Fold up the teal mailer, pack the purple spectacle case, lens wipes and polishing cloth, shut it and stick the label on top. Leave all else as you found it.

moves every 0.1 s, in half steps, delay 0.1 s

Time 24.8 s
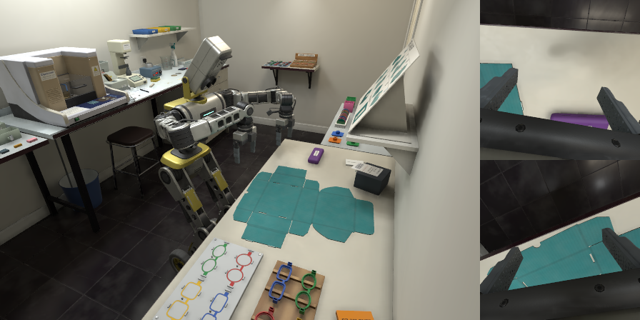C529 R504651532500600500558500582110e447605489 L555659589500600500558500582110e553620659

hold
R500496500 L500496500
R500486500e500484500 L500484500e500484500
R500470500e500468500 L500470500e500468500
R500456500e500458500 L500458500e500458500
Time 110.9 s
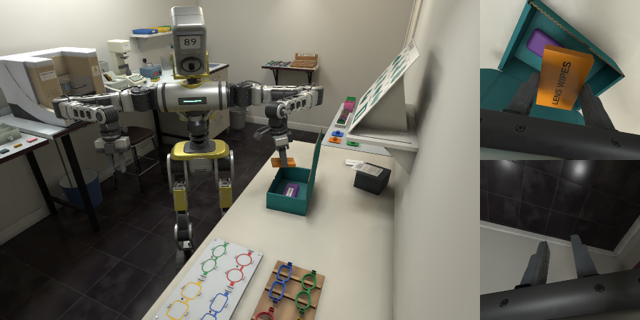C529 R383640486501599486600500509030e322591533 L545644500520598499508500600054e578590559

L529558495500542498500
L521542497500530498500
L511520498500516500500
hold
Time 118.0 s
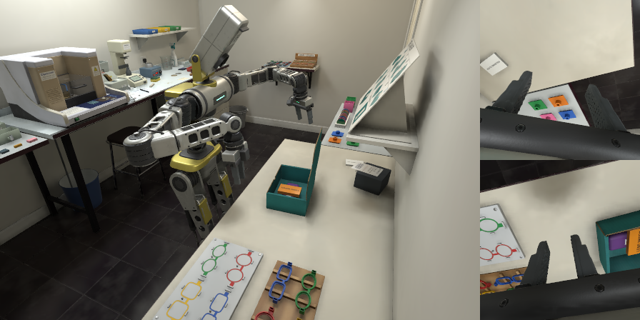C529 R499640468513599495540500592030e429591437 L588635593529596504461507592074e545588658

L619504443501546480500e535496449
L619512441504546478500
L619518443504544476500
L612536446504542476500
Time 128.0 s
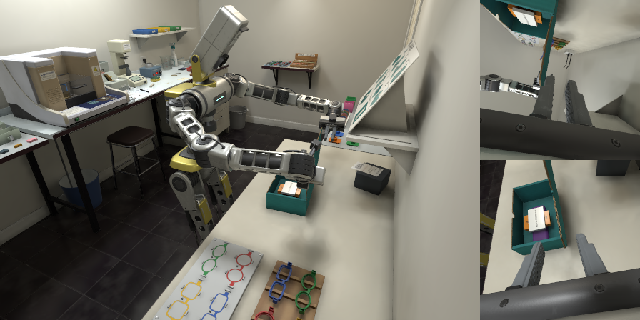C529 R555629453527564572594500465042e475598444 L596634538467534412594500465017e556613629

R533520584500500500495e507508505 L491508480
R531518584 L491508480
R530514578500500500479 L491510480
R518508550 L491510480
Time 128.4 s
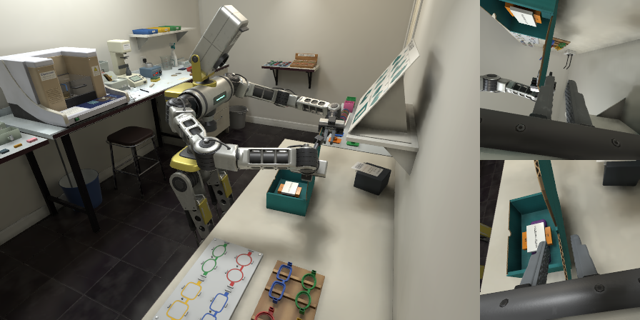C529 R563634474527565572594500465016e478601446 L594636533467534412594500465017e555615627

R505502517500500498491 L491508482
L487502494
L481500505500500500508
L480500511
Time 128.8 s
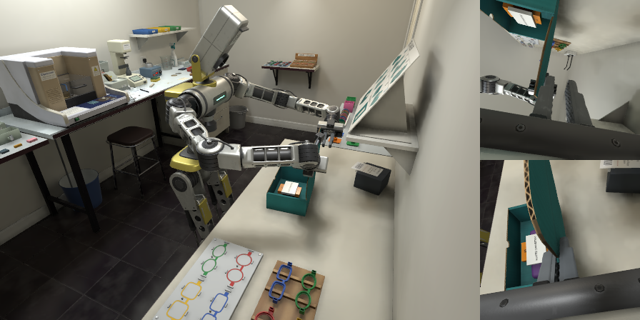C529 R564635478527564572594500465002e478601446 L591637531467534412594500465017e555616628

L478500511500500500523
L475500502
L472500495500502500516
R505500497 L466500482e496498510
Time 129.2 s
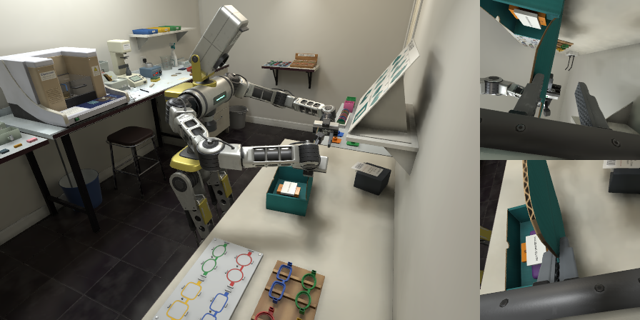C529 R564635478525565572595500467002e479601446 L586638532467534412594500465058e553617632

L464500474500500500504e499498504
L464500462e501502494
L467500456500500500489e503506484
L469500452e506504477
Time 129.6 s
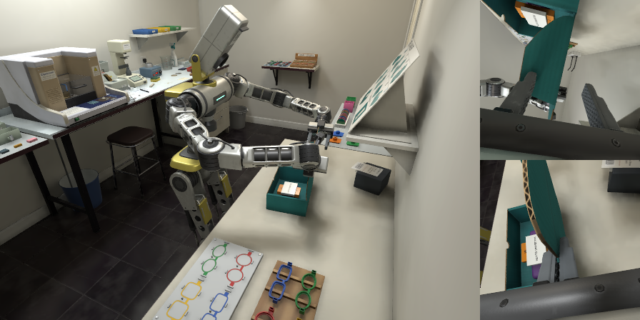C529 R564635478526565572594500466002e479601446 L580638527467535412594500465064e553617632

L473498453500500500474e506502475
L481498454e507502471
L489500458500500500491e505502468
L496500465e505502470
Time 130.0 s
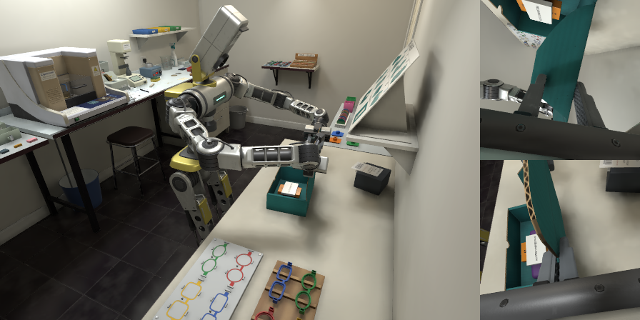C529 R564635477526565572594500466002e478601446 L575637516468535412594500465030e555617625

R503500505502502500500 L498500473498500500490e504500476
R501500504 L505500485498500500487
L506500489500502502480
L509502493
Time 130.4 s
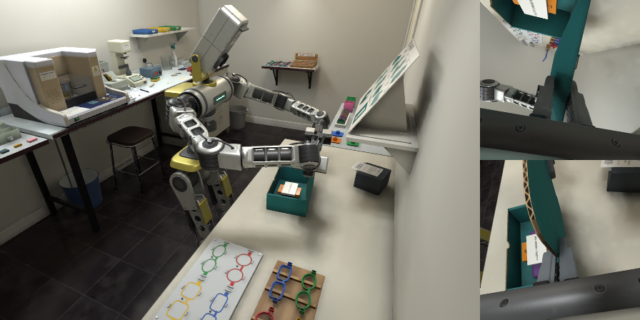C529 R564635477526565572594500466002e478601446 L575637512468534412594499465008e555617621

R504500503500502498522 L507502495
R503500505500502498500
L504502499
hold
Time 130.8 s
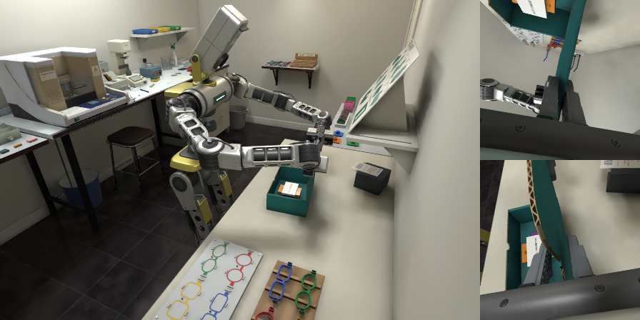C529 R565635478527564572594500465024e478601446 L576637511466534412593500464007e556617620

R497502491
R484506463
R467510430
R460514412
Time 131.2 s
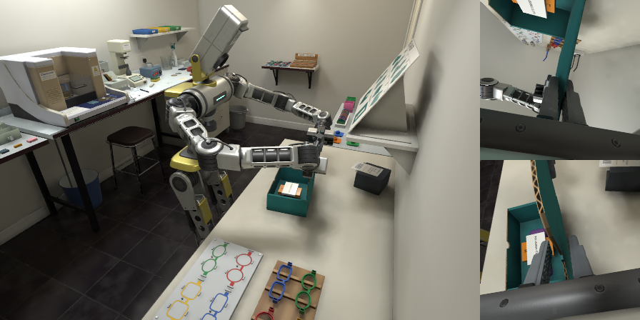C529 R563635475527564572594500465024e477601446 L576637511466534412593500464007e556617620

R459514418 L500506500
R461508455
R461504493
R461502518 L502506500
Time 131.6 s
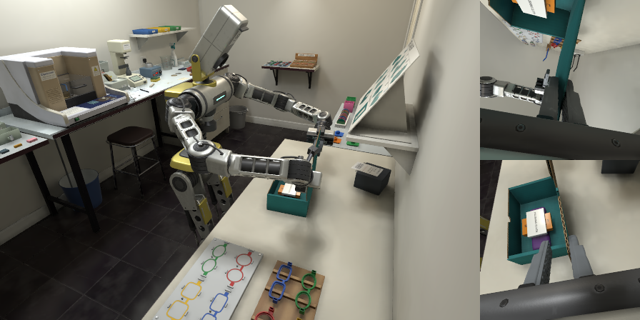C529 R554637460527564572594499465025e469602442 L576637511466534412593500464007e555617620

R461500526
R465500537
R472500546
R482500550
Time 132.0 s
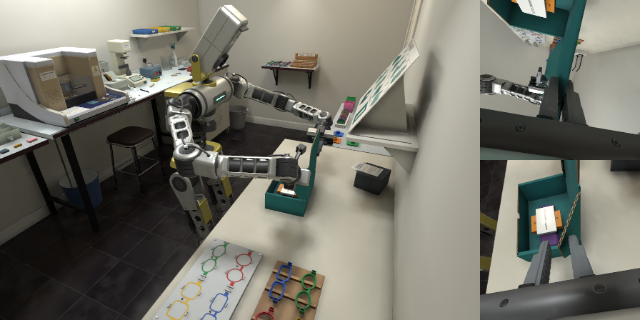C529 R547638464528564571593499464025e461602439 L575637511464534413592500462007e555617619

R492500549
R501500545
R504502535 L500506500501496496500
R494510523 L489506504496498487500
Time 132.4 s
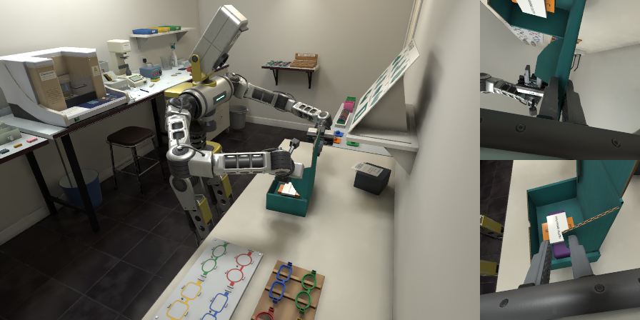C529 R544638475527564571594500465024e457603439 L576637511466534412593500464007e555618620

R481518515 L478508509492498474500
R474528512 L472512512489500466500
R472534512 L469514513486500463500
R472540510 L467518513485500459500
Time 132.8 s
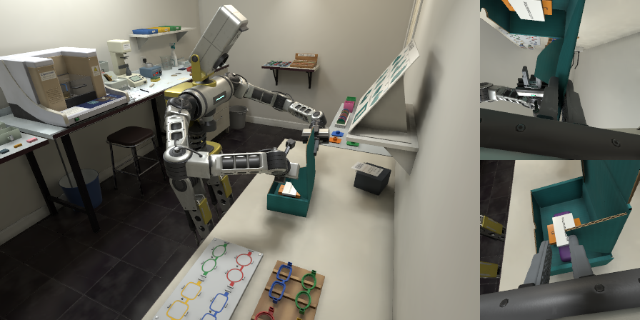C529 R540642478527564571594499465024e452604438 L571638513473533410591479465007e553620628

R474542510 L467522513485500457500e481516541
R478544509e484506499 L469526513485500459500
R484542510e488504500 L471528513486500461500
R489538506e494506501 L476528512488498464500
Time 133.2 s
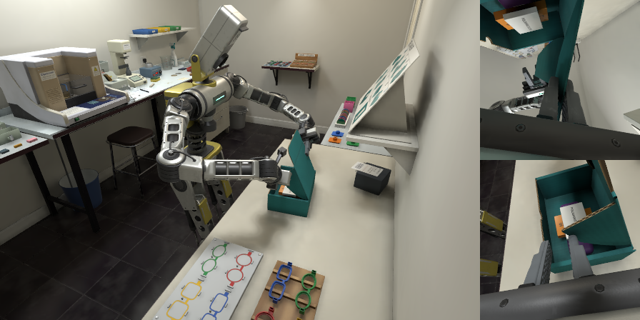C529 R535651480527564572594500465024e448606438 L564641515483529406580448470007e548624636

R491534505 L480526509491498470500
R496522501 L491518507495500483500
L498510502
hold
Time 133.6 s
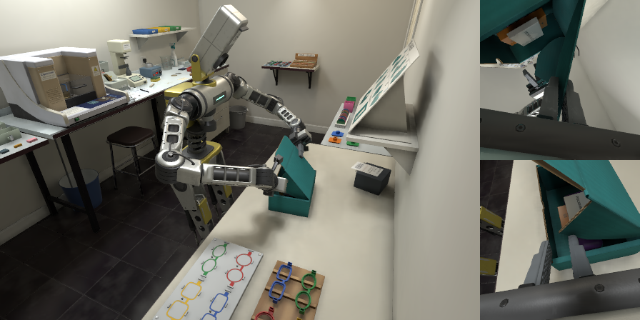C529 R533656481527564572594500465024e447607438 L560644517488525404569433474007e545627638

hold
hold
R490460472496500501485
R482418448491500505483
R488390460485500508500
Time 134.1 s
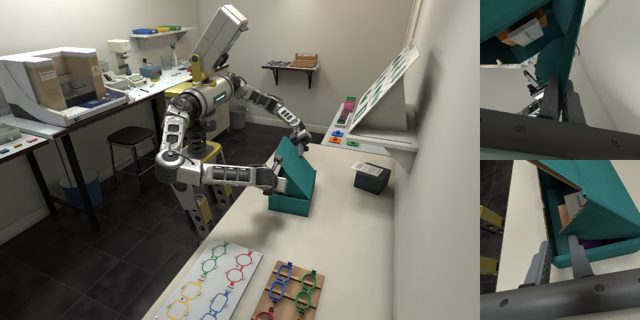C529 R532650477527566570594499465005e445603437 L560644517488525404569433474007e545627638

R502386488478500509495
R512384510472500510500
R520396526468500511500
R533430556462500510500e580452509 Le500502500
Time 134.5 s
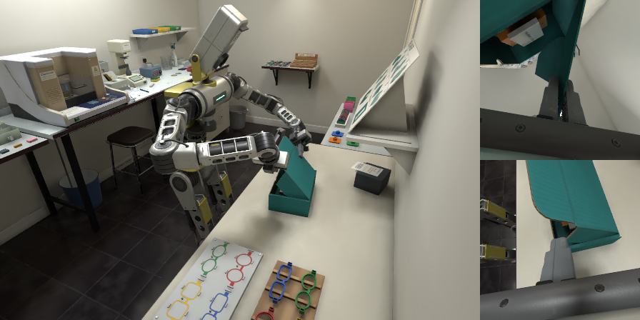C529 R532626475522579557594499465000e451594437 L560644517488525404569433474007e545627638

R545466584456502509500
R552492600459502505500
R552504604465502504500
R549512609475502504500
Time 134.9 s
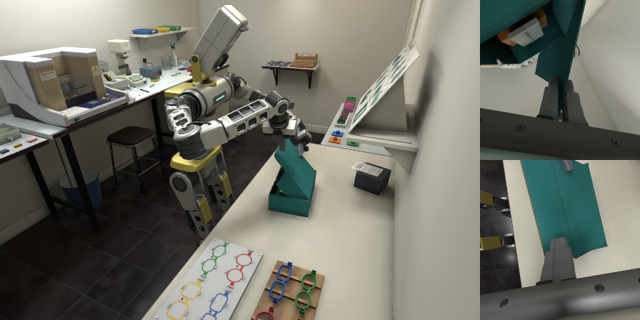C529 R540619491518592534593494465000e468587441 L560644517488525404569433474007e545628638

R541516606486502502500
R504522576
R465526539498500498500
R453536516501500496500
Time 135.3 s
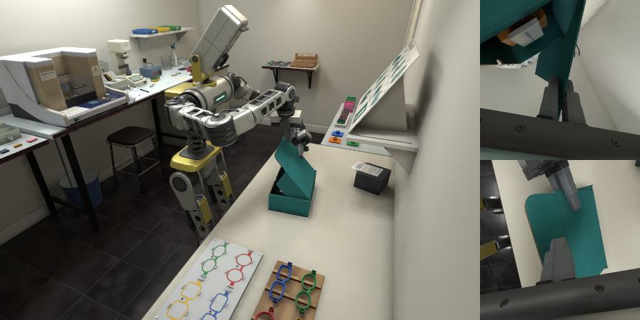C529 R546623512517596521593491465000e486584450 L560644517488525404569433474007e545628638

R462548512499500494500
R474560510497500491500
R487566504496498489500e486524489
R500562498496498487500e489520492
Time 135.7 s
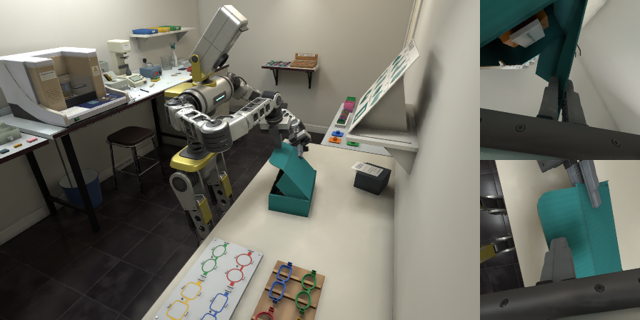C529 R539633515523595519592484465000e482589447 L560645517488526404568432473007e545628638

R511554496496500487500e492524497
R517546493496500489500
R522542489495500491500
R524534490495500491500
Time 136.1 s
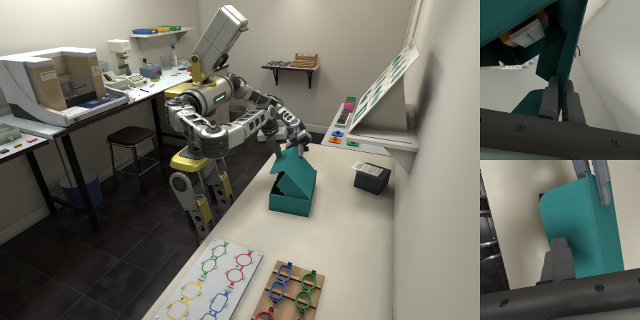C529 R541643514533593516590474466000e481593447 L560645517488526404568432473007e545628638

R520530491497500493500 L500502500500498502500
R509536495499500496500 L493510503495498491500
R496544499 L487518506491500478500
R490546500 L483524507488500472500
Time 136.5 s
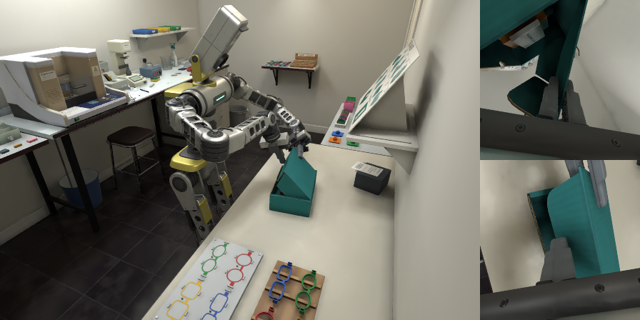C529 R543649513537592514589469467000e481597447 L560646517491524403564427476007e543630640

R490546500 L483528507489500470500
R490544500 L483530507487502467500
R490538500 L483530505487502469500
R492528501 L487528506490500474500
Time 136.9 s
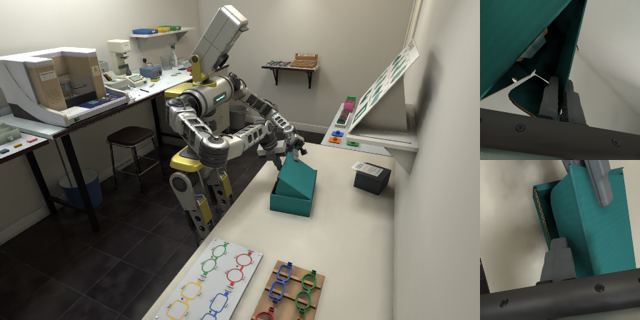C529 R541658514537592514589469467000e480601447 L556652519496516401544412483007e534640641

R494514501 L489524504491500480500
R496504499 L491516503496502489500
L494510501
hold
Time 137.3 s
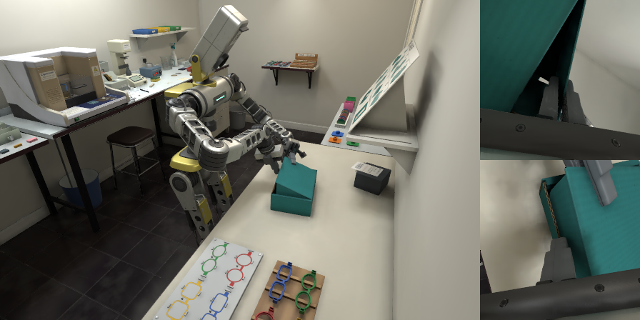C529 R539661515537592514589470467000e479603447 L555655519498512401532406488007e529645640

hold
R488452498 L494510501499502496500
R483414495500500502500e490452486 L493514503495502491500
R516432474504500513500e499454494
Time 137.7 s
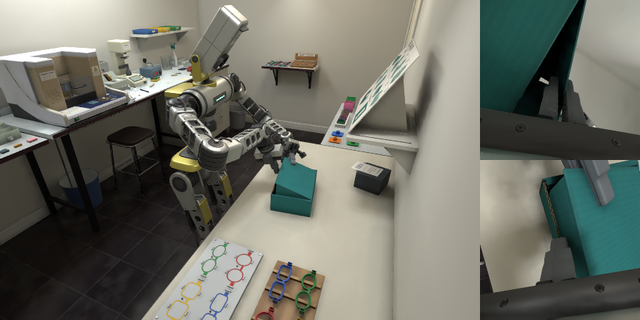C529 R538657515537592514589469467000e479601446 L555656519498512401530405488007e528645640

R563470448508500524500 Le498500500
R592496436511500530500
R594510436511500530500
R582532447510500524500
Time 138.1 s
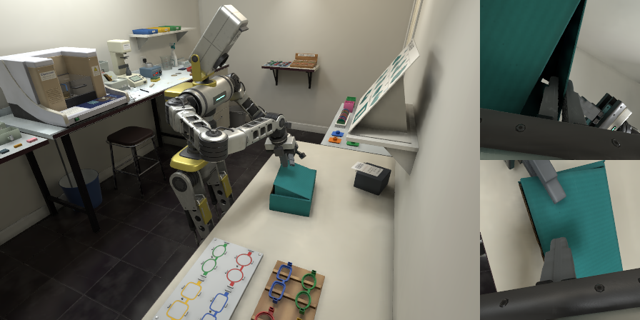C529 R551648504520596520593487465000e485595449 L554656520498510401527404490007e526646640

R564554456507500519500
R541562470504500511500
R520556487 L502504498500500502514
R507536495 L502500498
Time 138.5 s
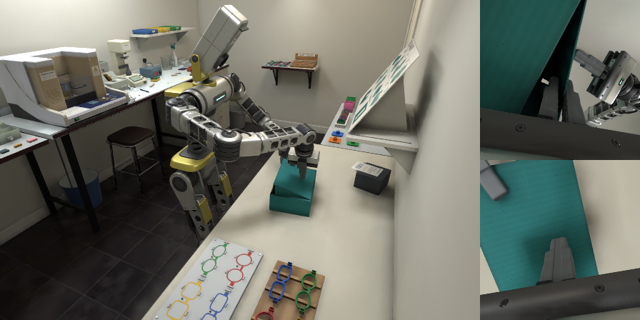C529 R562657496509596525594500465000e491599455 L554656520498510401527404490007e526646640

L502490500
L504488523
L504490551
L503490569
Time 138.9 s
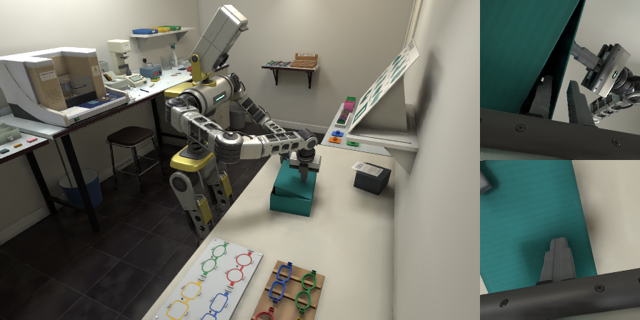C529 R563660496509596525594500465000e492601456 L555656523498511401527404489022e525645644

L502490571
L503492569
L502496563500502500500
R498514498 L501496541
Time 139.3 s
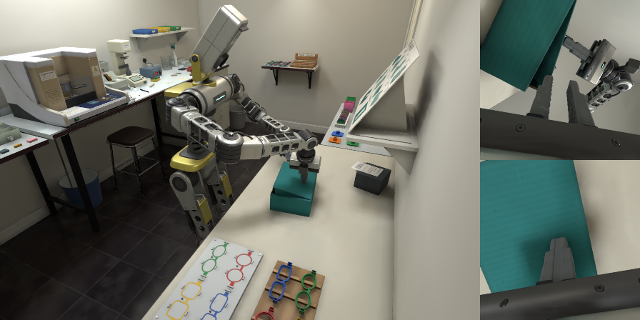C529 R563660496509596525594500465000e491601456 L555654538498510401527404490021e518642655

R498522498 L502498514e487504506
R499526496 Le492508497
R499524496 L500502498
R496520497
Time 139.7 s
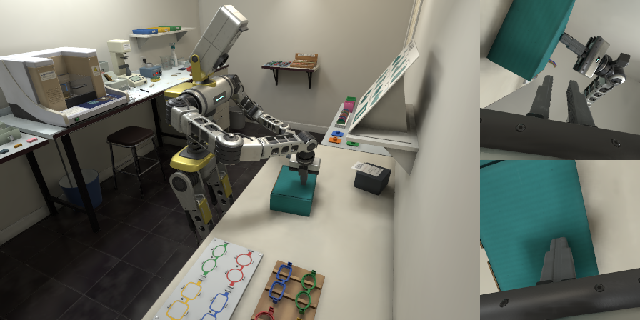C529 R563663496509596525594500465000e491602456 L555653542497510401527404489021e516642656

R497516495
R498486489
R501448484
R502430486
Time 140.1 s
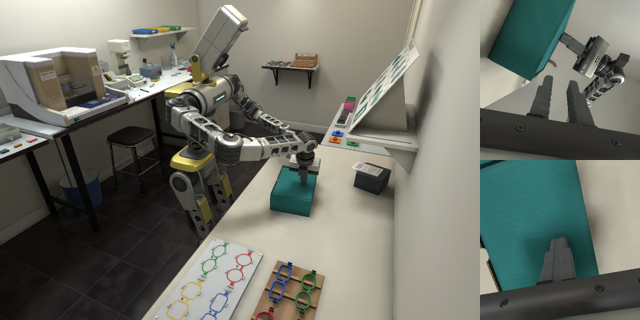C529 R563660495509597525594500465000e491600455 L555654542497510401528404489021e516642656

R499446492
R501472496
hold
hold
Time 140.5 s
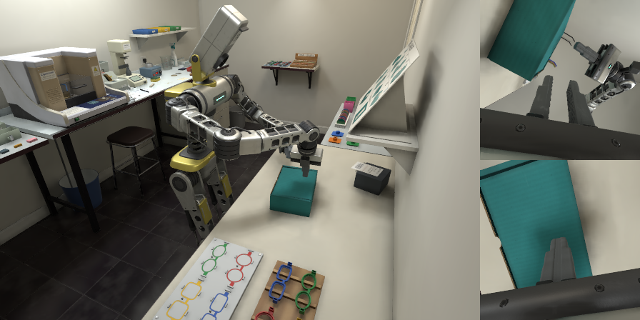C529 R563651493509597524594500465000e491596454 L555653542497510401527404489021e516642656

hold
hold
L504502501500498500500
L508508499502496500500
L514512498506496501500
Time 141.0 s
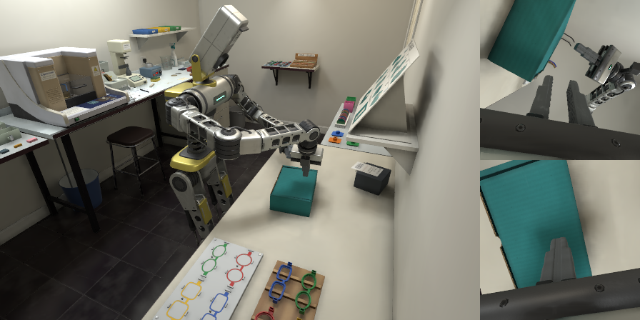C529 R563651493509597524594500465000e491596454 L556654542499511401528404489021e516642656

L522516500510494502500e509498497
L530520503512490500500e507500497
L536524502512486500500e509500495
L544526503512484500500e511496494
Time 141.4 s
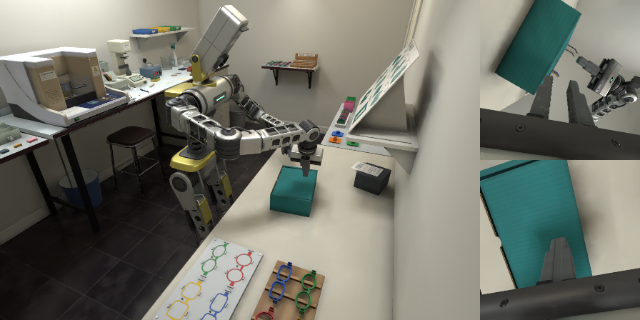C529 R563651493509597524594500465000e491597454 L562658542506519402529406484021e518642655

L552526507514482500500e513496494
L560524508514480500500e515496492
L563522509512476498500e517496493
L571516512511474496500e517494493
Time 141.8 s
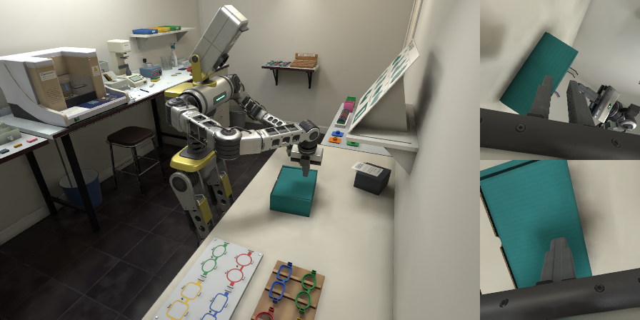C529 R563651493509597524594500465000e491596454 L574663543520528406531407479021e521641653

L577510515509472495500e518494491
L580502517507472493500e520492491
L580494517504472490500e520492491
L582486518500472488500e522492489
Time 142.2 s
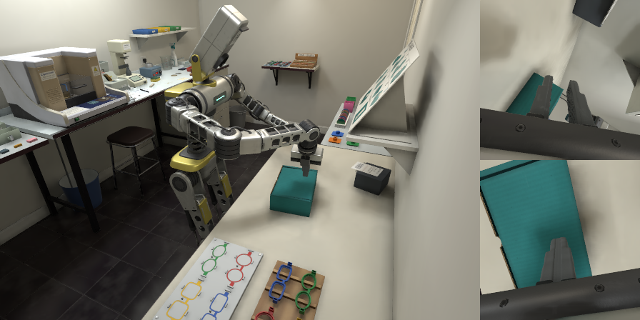C529 R563651493509597524594500465000e491596454 L591664547540531414531407481021e526640651

L580478517496474487500e522492489
L576468517492476487500e520490489
L569462513490480484500e520490487
L561456508489486482500e520490487
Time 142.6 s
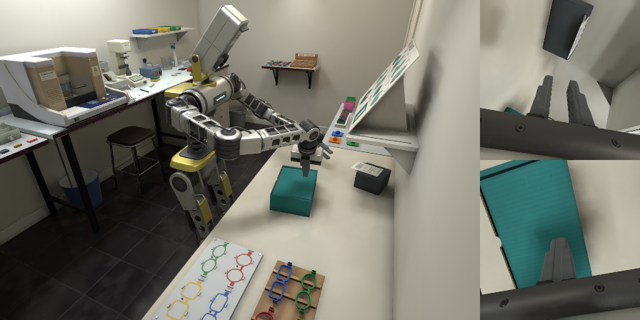C529 R563650493509597524594500465000e491596454 L606659550556523420525404489021e529638650

L554452505489490482500e520490487
L545450499488496484500
L535452496488500484500
L530454493490504484500e520488489
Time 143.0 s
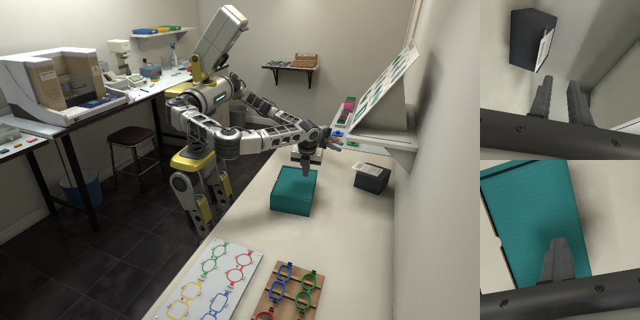C529 R563651493509597524594500465000e491596454 L617647550562507422511401499021e535635646

L520460489492508487500e520486489
L514466488495512491500e520484491
L508474487499514494500e518484491
L506482487503516494500e518484491
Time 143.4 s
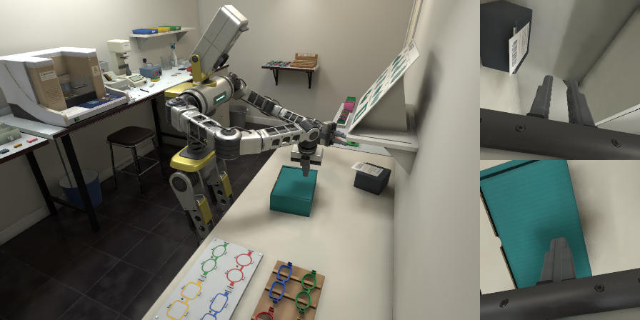C529 R563651493509597524594500465000e491596454 L621640548557500418503400503021e539632645

L504490487507516497500e518484491
L504498488508514501500e516484490
L503504492510512504500e513486492
L505506495513512504500e513486492
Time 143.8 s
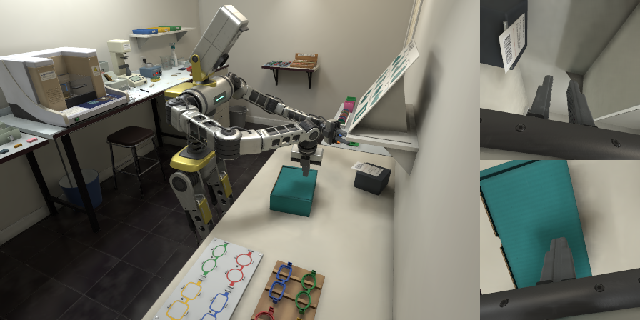C529 R563651493509597524594500465000e491596454 L622638545548503412502400498021e543629643

L505512497515510505500
L506514501513506506500e511486496
L507514505513504506500e509490495
L507514505513504506500e507490495
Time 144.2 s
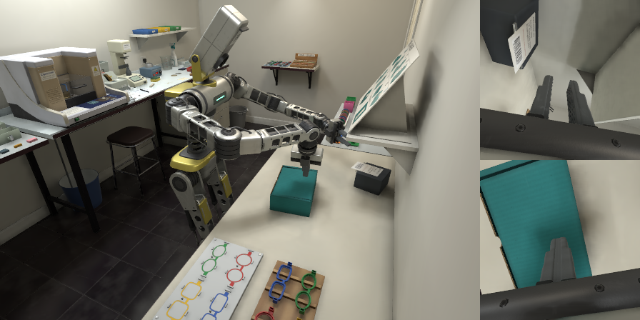C529 R563651493509597524594500465000e491596454 L623641545541515410506401486021e546625641

L507514505511502506500e509490495
L507512505511502506500e507492497
L507508505510500504500e505496497
L505506505506500503500e502496498
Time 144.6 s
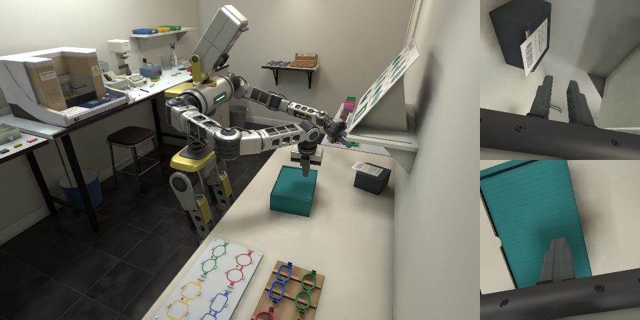C529 R563651493509597524594500465000e491596454 L625644546539524411510403478021e547624640

L502506502504500503500
hold
hold
L502506498500500500507
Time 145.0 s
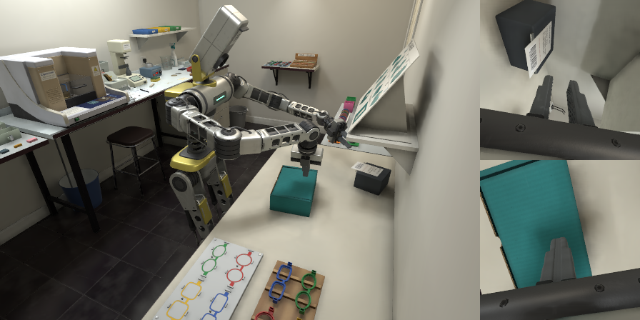C529 R563651493509597524594500465000e491596454 L625645547539526412511403476021e547623640

L506538491496500497500
L510570479492500497500
L514582466490500496500
L519570459489498494500
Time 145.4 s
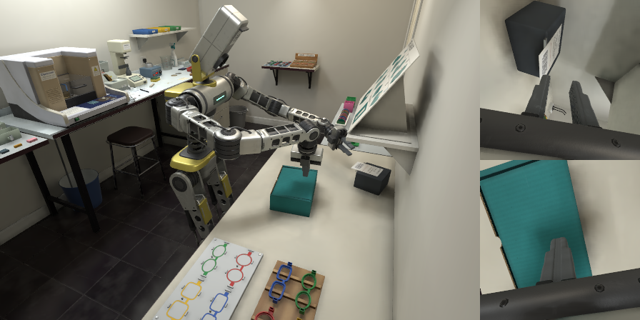C529 R563651493509597524594500465000e491596454 L627656543539521411509402481028e545632630

L520548455
L517526456496500497494
L513506470
L507502483
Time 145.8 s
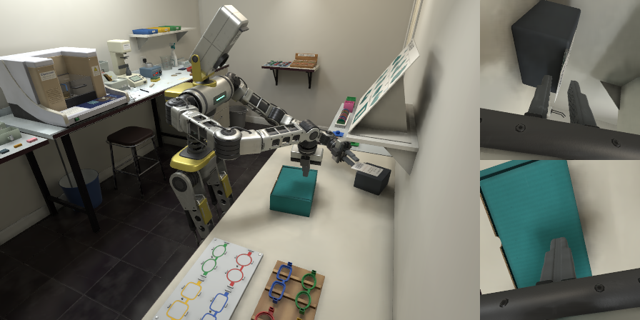C529 R563651493509597524594500465000e491596454 L630663534540517410507401485022e546635614

hold
hold
hold
L500502500502500500478
hold
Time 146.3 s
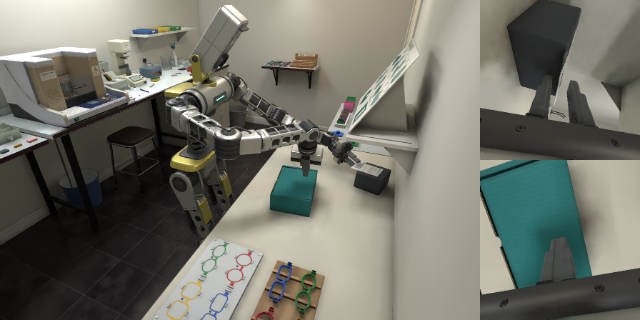C529 R563651493509597524594500465000e491596454 L631663533540517410507401484022e547634613

hold
hold
L500506500502500500500
L500502500
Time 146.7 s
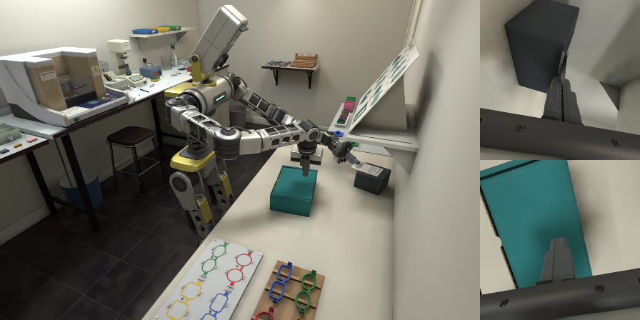C529 R563651493509597524594500465000e491596454 L631662533540516410507401485000e547634613

L500494500
L500480500
L500462502
L500450502
